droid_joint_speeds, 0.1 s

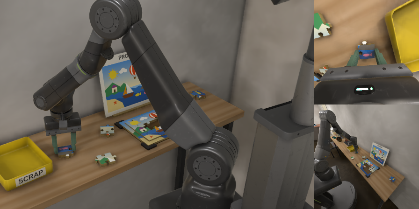R joints -37 47 86 0 47 -132, 503 255 21, 0 -1 -100, 18 98 -1, 47. Torso joints 418. Base. Camera -574 586 822, 73 -47 -49, -51 -86 5

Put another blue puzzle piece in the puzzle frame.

[0.03, -0.17, 0.05, -0.04, 0.06, 0.17, 0.63, 0.000, 0.000, 0.000, 0.00]
